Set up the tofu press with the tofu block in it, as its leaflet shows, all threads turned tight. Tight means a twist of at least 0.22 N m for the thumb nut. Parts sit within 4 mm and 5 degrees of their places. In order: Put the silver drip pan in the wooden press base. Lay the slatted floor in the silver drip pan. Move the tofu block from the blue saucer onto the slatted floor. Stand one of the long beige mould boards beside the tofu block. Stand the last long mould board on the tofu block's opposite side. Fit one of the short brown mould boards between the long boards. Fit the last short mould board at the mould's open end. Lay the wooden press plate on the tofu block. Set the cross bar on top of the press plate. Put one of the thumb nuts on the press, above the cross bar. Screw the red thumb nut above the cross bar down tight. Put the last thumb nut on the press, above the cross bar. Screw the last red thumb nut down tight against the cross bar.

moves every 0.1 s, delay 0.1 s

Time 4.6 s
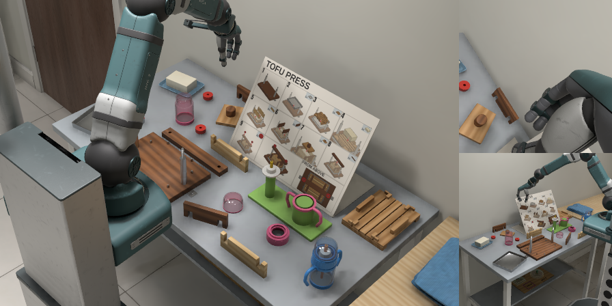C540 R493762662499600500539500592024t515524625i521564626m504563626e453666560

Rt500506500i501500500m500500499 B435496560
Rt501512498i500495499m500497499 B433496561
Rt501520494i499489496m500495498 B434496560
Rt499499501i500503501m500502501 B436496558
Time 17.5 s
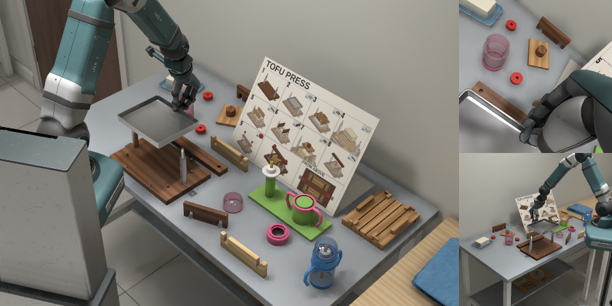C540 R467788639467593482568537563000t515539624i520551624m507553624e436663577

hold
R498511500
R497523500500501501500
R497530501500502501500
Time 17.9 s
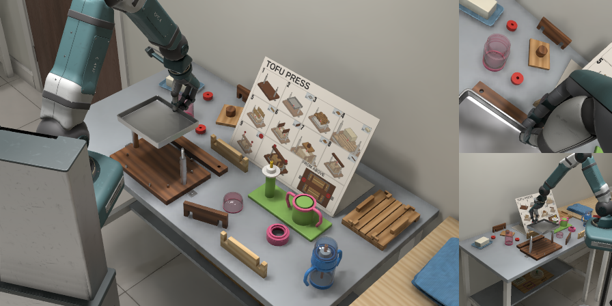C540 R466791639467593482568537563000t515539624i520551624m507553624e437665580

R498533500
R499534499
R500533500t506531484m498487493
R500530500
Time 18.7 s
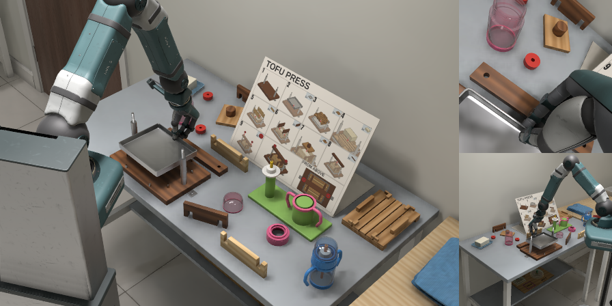C540 R466816639466592483569537562000t516539624i520551624m507552624e445679594

hold
hold
hold
R500506500500499500500
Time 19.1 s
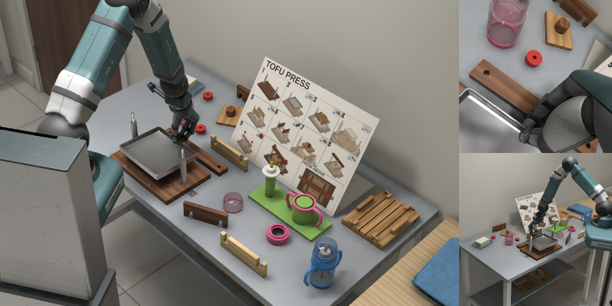C540 R466818639466593483569537562000t516539624i520551624m507552624e446680594

R499513500i499482491m498487492
R499515500500499500500
R500513500m499488493
R500511500i498483491m501495497
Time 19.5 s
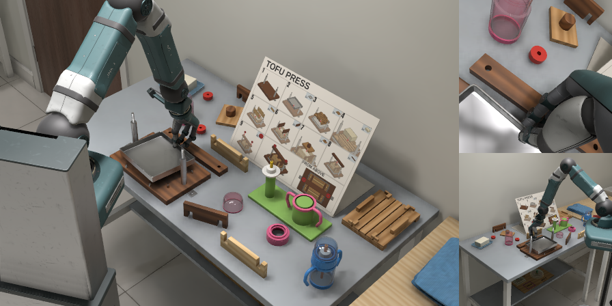C540 R466824639467593483568536563000t517539624i522551625m503550623e447684597

R500509500t504532483m501497498
R500505500m501495498
hold
hold
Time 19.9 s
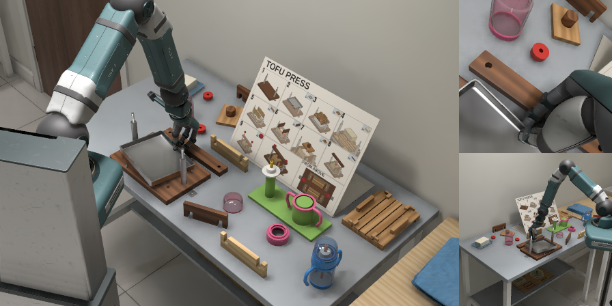C540 R466825639467593483569536563000t517539624i522551624m504550623e448685598

R499503500500500500500t502517494i499492497m500498499
R499502500t500501500i500501500m499500500
Rt500498500i500502500m499502500
Rt500497500i500504500m500505500
Rt500493499i500509500m500510500
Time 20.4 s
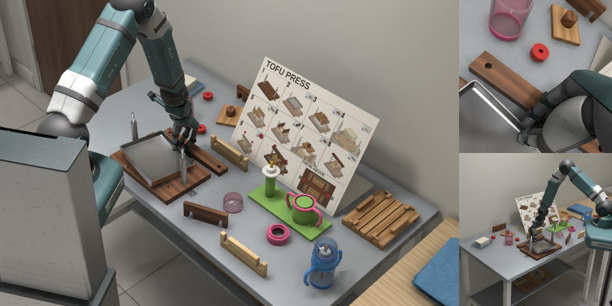C540 R466825640467593483569536563002t517536625i522553625m503552623e448685598

R500499499t499493499i500511500m501510501
Rt499495500i499508501
Rt498504501i499499501m501499502
R500499500t499505501i499497501
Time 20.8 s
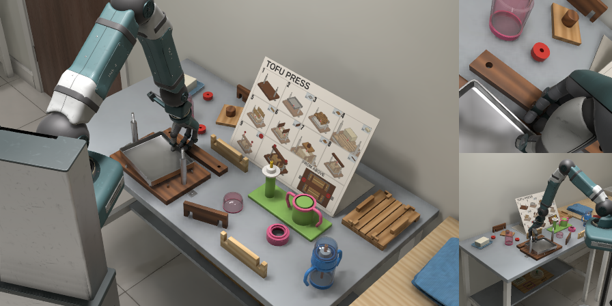C540 R466825639467593483569536563017t516530624i521563625m504562625e448685598

R500497500t499506500i500495500m500496501
Rt500506500i500494500m500495500
Rt500506500i500494500m500494500
Rt500505500i500494500m500494500
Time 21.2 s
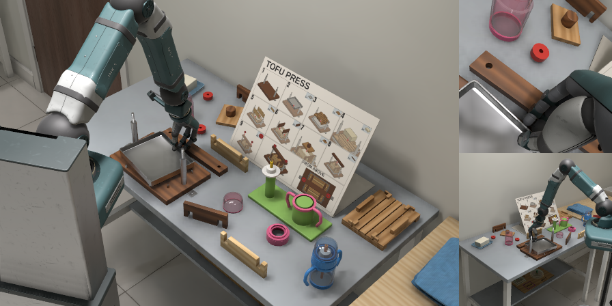C540 R466824639467593483569536563006t515536625i521557626m504557626e447685597

Rt500502499i500496499m500499499
Rt501513495i499491496m500497498
Rt503526488i498484492m500493495
Rt504534482i498479489m500490494
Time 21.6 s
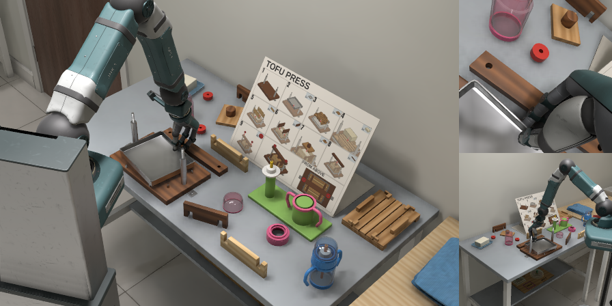C540 R466824639467593483569536563000t515539624i521554625m504553625e447685597

hold
R500498500t505532483i500479489
R500495500
R500493500
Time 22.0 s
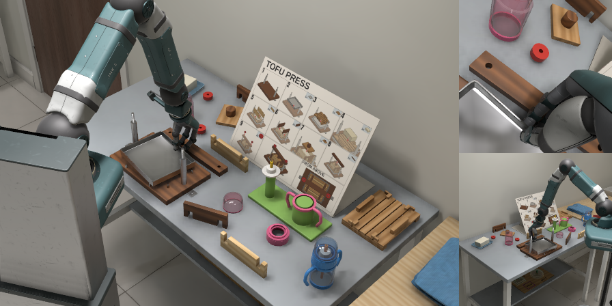C540 R466824639467593483569536563000t515540624i521553625m503553624e447684597

R500493500
R500495501
R499497501
hold
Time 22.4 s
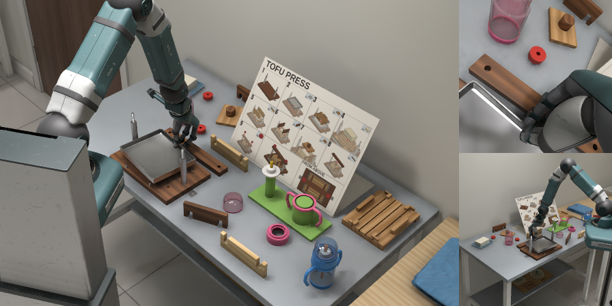C540 R466822639467593483569536563000t515540624i521553625m503553624e447683596

hold
R499500500500496499500
R499502499501493497500
R499504499501494498500
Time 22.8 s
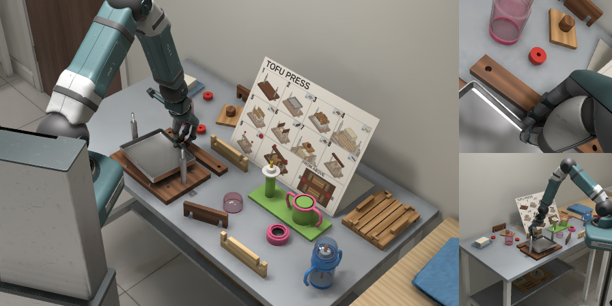C540 R466822639469594482567534566000t515540624i521553625m503553624e447683596

R499505500500497499500
R499503500
R499501500
hold
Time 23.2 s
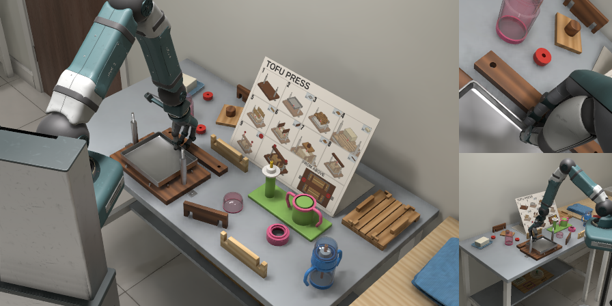C540 R466824639472594482564532569000t515540624i521553625m503553624e447684597

hold
R499502500
R499505500
R499507500
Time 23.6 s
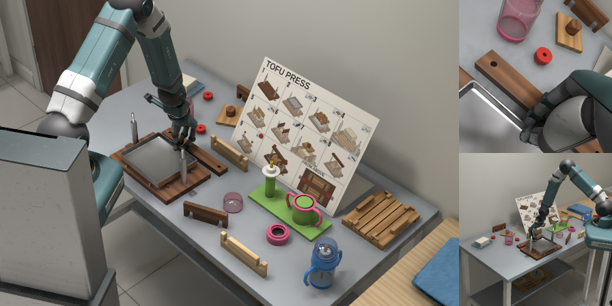C540 R465825639472594482565532569000t515540624i521552625m503553624e447685598

R500506500t503532484m502490495
R500503500
hold
hold
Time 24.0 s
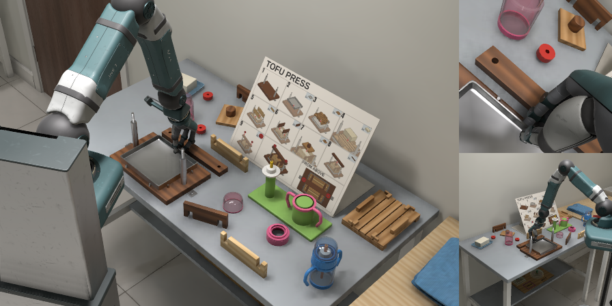C540 R465827639472594482565533569000t515540624i521552625m505553624e448686598

R499500500500499500500t501517494i499489496m500495498
Rt500499500i500499500m499500500
R499500501500500500500t500498500i500502500m500502500
Rt500496500i500504500m500504500
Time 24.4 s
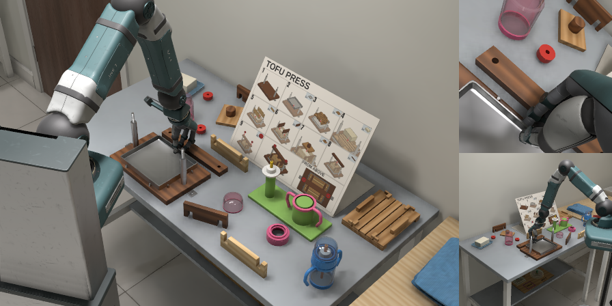C540 R465827639472594482564532570001t515538625i522554625m504554624e448686598

R499500500t500493500i500509500m500509500
Rt500492500i500510500
Rt500495500i499511500m500506501
Ri499509500m500504501
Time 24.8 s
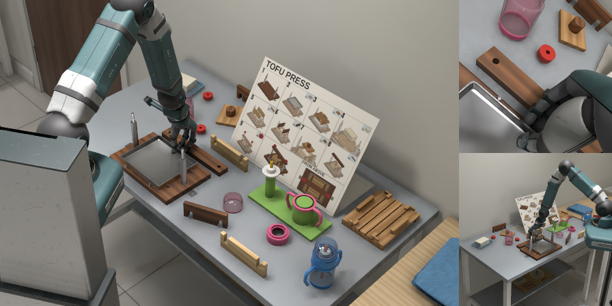C540 R465826639472594482564532570016t515531624i521561624m504561624e448686598

Rm500504502
Ri500502501
Ri501497501m500505502
hold
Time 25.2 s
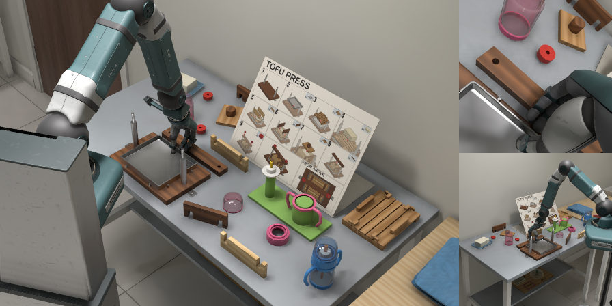C540 R465826639472594482564532570018t515530624i521566625m504561624e448686598

Ri500497500m500505502
Ri500498500m500506503
hold
Rt500499500i500502500m500501501
Rt500490502i499512502m500496497
Rt500475502i497527502m501484478
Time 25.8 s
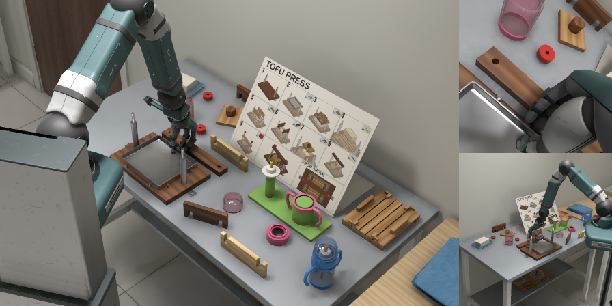C540 R465826639472594482564532570018t515530624i521565626m504561625e448686598

Rt500467500i495535499m501482461
Rt500468497i497529497m502489458
Rt500479496i498518496m502496472
Ri498509497m500499490
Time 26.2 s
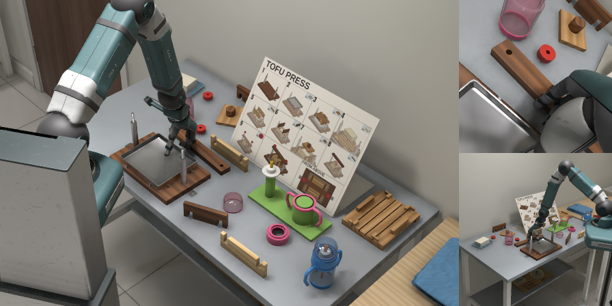C540 R465827639472594482564532570063t515494625i517601626m506543582e448686598

Rm500500496
hold
R501499500i499501500
R501489500m500500499
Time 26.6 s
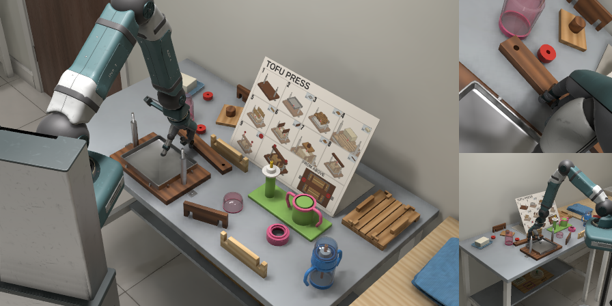C540 R465827639472594482564532569072t515488623i515606623m506543575e448686598

R502475499500501500500t500506501i500496501
R511468496501505500500t500518502i500485502
R523467492502509500500i500482502
R534471488502513501500t500514501i500486501
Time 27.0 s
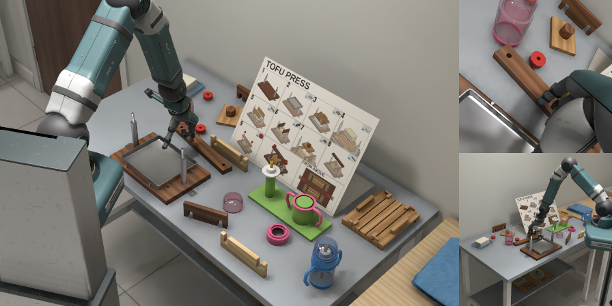C540 R470814638471595486569531565051t515502625i515593625m506543574e446677591

R542475485503517501500t500511500i500489500
R545477481504518500500t500513500i500489500
R545478477504518500500t500512500i500489500
R545479474504518500500t500510500i500488500
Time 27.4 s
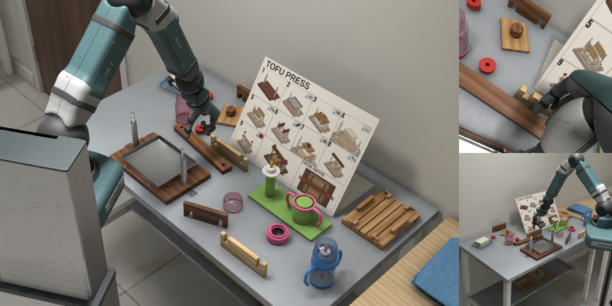C540 R486805632468595497582529549033t515514625i515580626m506543574e450672580

R546478474504518500500t500509500i500488500
R546478475504518500500t500508500i500494500
R547478476504518500500t500504500i500495500
R547478476504517500500t500501499i500496499
